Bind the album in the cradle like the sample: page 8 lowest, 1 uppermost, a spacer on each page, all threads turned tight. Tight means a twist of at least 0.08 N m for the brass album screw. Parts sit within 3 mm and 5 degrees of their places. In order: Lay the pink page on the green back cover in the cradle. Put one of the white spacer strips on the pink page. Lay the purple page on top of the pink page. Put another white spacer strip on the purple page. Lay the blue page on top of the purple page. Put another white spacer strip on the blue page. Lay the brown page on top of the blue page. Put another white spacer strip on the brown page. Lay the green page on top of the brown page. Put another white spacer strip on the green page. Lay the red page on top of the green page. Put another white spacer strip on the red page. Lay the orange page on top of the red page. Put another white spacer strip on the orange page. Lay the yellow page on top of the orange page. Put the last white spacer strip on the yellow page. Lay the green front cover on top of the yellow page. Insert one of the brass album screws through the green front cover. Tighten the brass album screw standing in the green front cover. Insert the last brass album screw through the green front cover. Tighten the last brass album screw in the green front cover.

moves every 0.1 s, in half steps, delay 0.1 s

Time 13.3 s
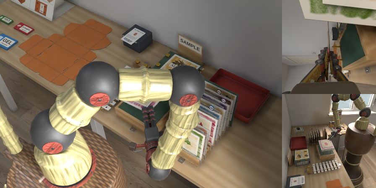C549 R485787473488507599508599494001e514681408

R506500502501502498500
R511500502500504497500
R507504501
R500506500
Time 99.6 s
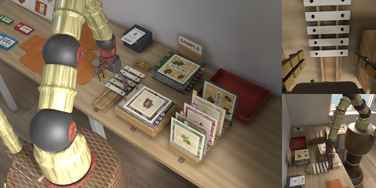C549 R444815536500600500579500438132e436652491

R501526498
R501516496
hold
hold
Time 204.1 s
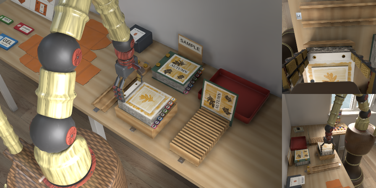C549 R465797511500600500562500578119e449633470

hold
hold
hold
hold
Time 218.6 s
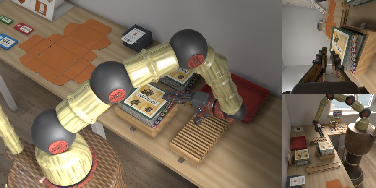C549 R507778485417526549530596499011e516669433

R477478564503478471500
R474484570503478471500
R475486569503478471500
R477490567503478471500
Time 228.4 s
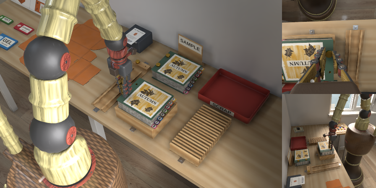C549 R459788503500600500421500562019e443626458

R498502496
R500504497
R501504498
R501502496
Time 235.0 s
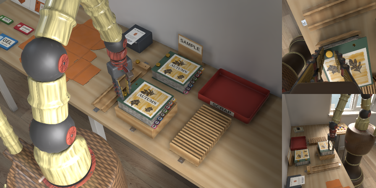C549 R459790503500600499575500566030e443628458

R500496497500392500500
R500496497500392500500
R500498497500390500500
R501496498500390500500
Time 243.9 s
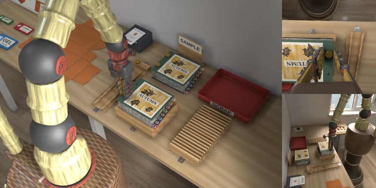C549 R459790503500600499418500557030e443629456

R501498496500500500482
hold
R500496497
hold
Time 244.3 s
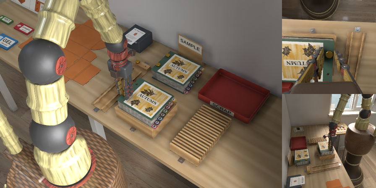C549 R459790503500600500417500556030e443629456

R500496497
hold
hold
hold
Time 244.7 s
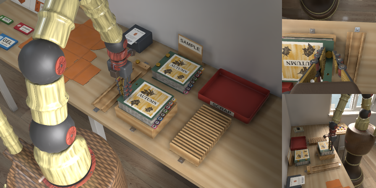C549 R459790503500600500417500556020e442629456

R501496496500508500500
R500496497500546500490
R501496496502588501500
R501496496502606501500
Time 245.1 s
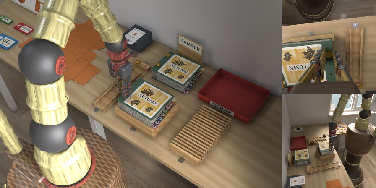C549 R459790503500600500433500574019e442629456

R501496496500610500500
R501496496499610502500
R501496496499610502500
R501496496500610500500
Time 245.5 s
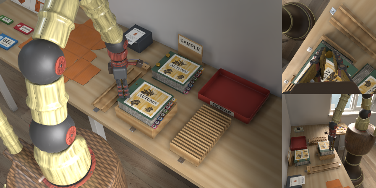C549 R459790503499600500508500600019e443629456

R501496496498610499500
R501496496499610502500
R501496496499610502500
R501496493499610502500
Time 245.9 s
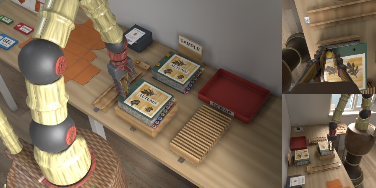C549 R459790503499600501579500561019e443629456

R500496494499610502500
R500496494499610502500
R500496494499610502500
R500496494499610502500
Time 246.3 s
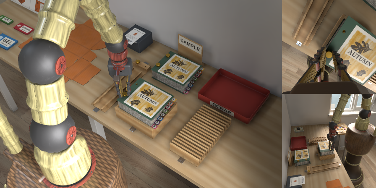C549 R459790503500600501599500483019e443629456

R500496494499610502500
R500496494500610500500
R500496494500612500500
R498496496502612501500
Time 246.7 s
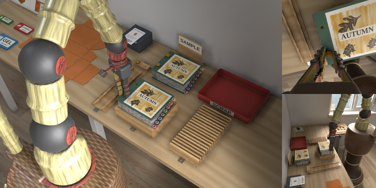C549 R460790503500600500554500416019e442629456

R498496496500610503500
R498496496500610503500
R498496496500610500500
R498496496500610500500
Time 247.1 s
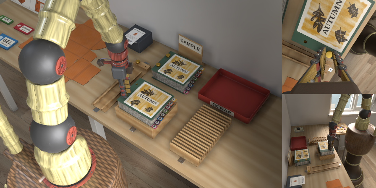C549 R460790503500600500474500403019e443629456

R498496496502610501500
R500496497502610501500
R500496497500610500500
R500496497500610500500
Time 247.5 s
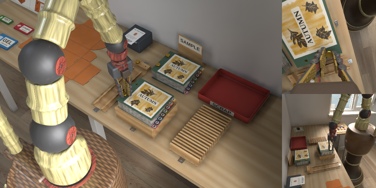C549 R459790503500600500411500454019e442629456

R500496497500602500500
R500496497500564500500
hold
hold
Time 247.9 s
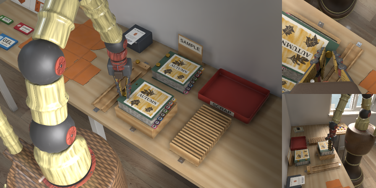C549 R459790503500600500401500511019e442629456

R500496497502500501500
hold
R500496497500500500500
hold
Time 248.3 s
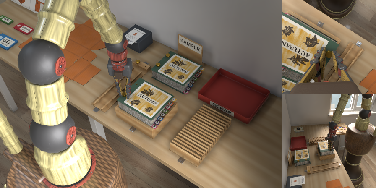C549 R459790503500600500401500511019e442629456

hold
R500496497500500500511
hold
hold
hold
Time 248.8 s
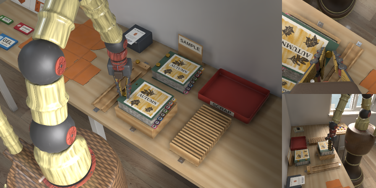C549 R459790503500600500401500511022e442629456

hold
hold
R501496498500494500500
R501496498500458500500
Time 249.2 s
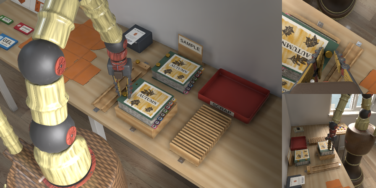C549 R459790503500600500401500511030e442629456

R500498497500418500500
R501498496500400500500
R501496496500398500500
R500496497500398500500
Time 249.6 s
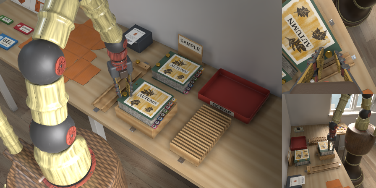C549 R459790503500600500412500453030e442629456

R500496497500396500500
R500496497500396500500
R500496497500398500500
R500498497499398502500
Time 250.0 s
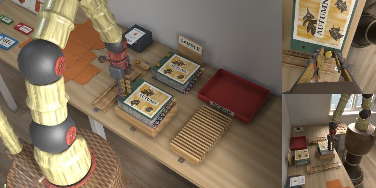C549 R459790503500600500470500405030e442629456

R503498497499398502500
R503496497500398500500
R500496497500396500500
R500496497500396500500
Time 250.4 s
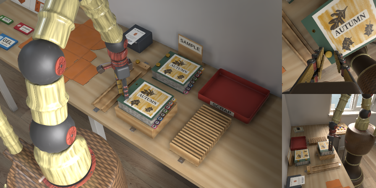C549 R459790503500600499545499411030e442629456

R500498497500398500500
R500498497500398500500
R500498497500398500500
R501496498500398500500
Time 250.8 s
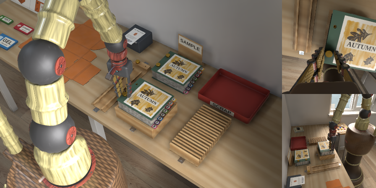C549 R459790503500600499595500468030e442629456

R500496497500396500500
R500496497500396500500
R500496497500398500500
R501496498500398500500
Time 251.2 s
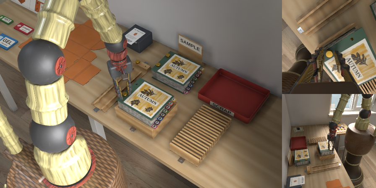C549 R459790503500600499590500543030e442629456

R501498498500398500500
R500498497500398500500
R500496497500396500500
R500496497500396500500
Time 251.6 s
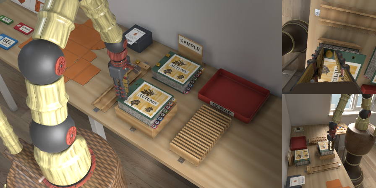C549 R459790503500600500534500594030e442629456

R501496496500398500500
R501498496500398500500
R500498497500398500500
R500496497500398500500
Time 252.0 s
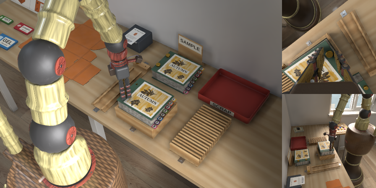C549 R459790503500600500459500591030e442629456

R500496497502404501500
R500496497502440501500
R500496497500478500500
hold
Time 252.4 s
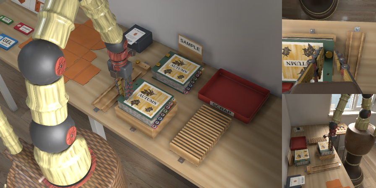C549 R459790503500600500417500556030e442629456

R501498498500500500482
hold
hold
hold
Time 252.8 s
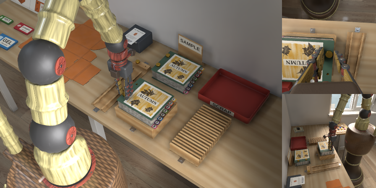C549 R459790503500600500416500555030e443629456

hold
hold
hold
hold
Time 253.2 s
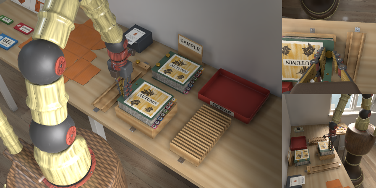C549 R459790503500600500417500555019e443629456

R501496496500508500500
R501496496500546500490
R501496496500588500500
R501496496500608500500
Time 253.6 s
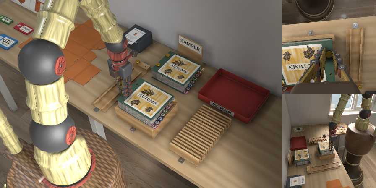C549 R459790503500600500432500573019e443629456

R501496496500610500500
R501496496500610500500
R501496496500612500500
R500496494500612500500
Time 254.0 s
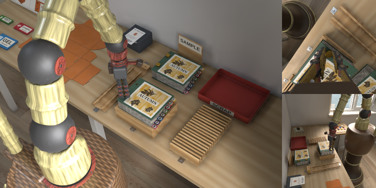C549 R459790503500600500507500600019e442629456

R500496494500612500500
R500496494500612500500
R500496494500612500500
R500496494500610500500
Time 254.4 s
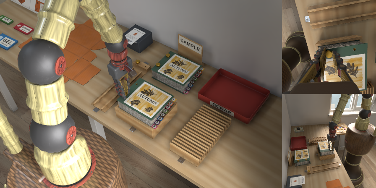C549 R459790503500600500578500562019e442629456

R500496494500610500500
R500496494500612500500
R500496494500612500500
R500496494500612500500
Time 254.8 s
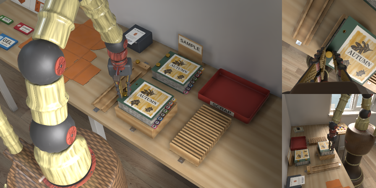C549 R459790503500600500599500484019e442630456

R500496494500612500500
R500494494500612500500
R498494496500610500500
R498494496500610500500
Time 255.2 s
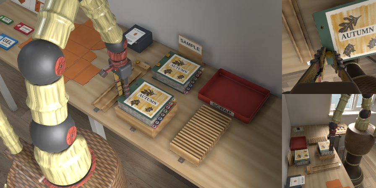C549 R459790503500600500555500417019e442630456

R498494496500612500500
R498494496500612500500
R500494497500612500500
R500494497502612501500
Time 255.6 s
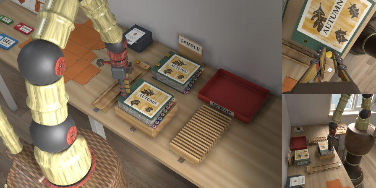C549 R459790503500600499476499403019e442630456

R500494497502610501500
R500494497500610500500
R500494497500610500500
R500494497500610500500
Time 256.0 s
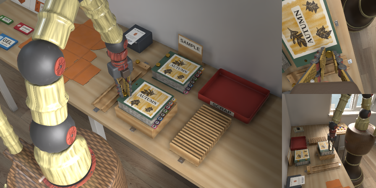C549 R459790503500600500412500453019e442630456

R500494497500602500500
R500494497500564500500
R501494496500524500500
hold
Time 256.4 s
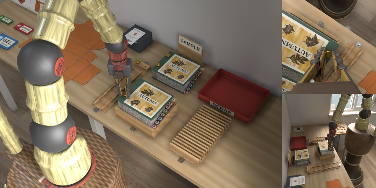C549 R459790503500600500400500510019e442630455

hold
R500494497500498500511
hold
hold
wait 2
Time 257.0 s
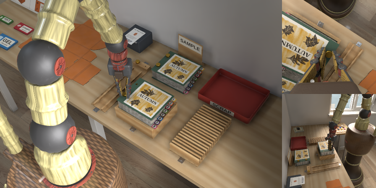C549 R459790503500600500401500510020e442630455

hold
hold
hold
R500498497500494500500
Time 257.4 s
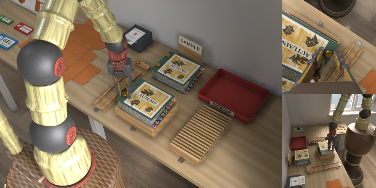C549 R459790503500600500401500510030e442630455

R501498496500454500500
R501498496500412500500
R500496497500394500500
R500496497500392500500
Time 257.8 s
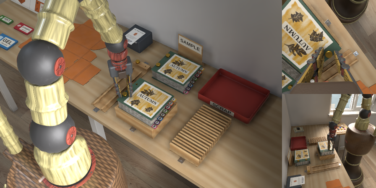C549 R459790503500600499406500467030e442630455

R500496497502390501500
R500496497502390501500
R501496498500390500500
R501498498500390500500
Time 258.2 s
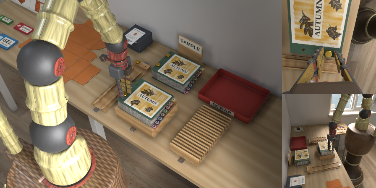C549 R459790503499600500460500408030e442630455

R500498497500390500500
R501498496500390500500
R501496496500390500500
R501496496500390500500
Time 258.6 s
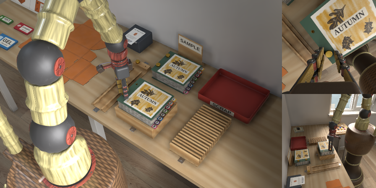C549 R459790503500600499541500409030e442630455

R500496497500390500500
R500498497500390500500
R500498497500392500500
R500496497500392500500
